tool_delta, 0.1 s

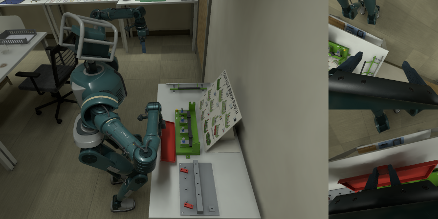R -67 924 800, 6 100 0, 2 0 100, 27. L -162 651 1318, 0 100 0, -19 0 98, 110. Base. Camera 1007, -3 67 74, 100 4 0

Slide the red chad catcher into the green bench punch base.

R507548508499498500492 L500500500 B500500500
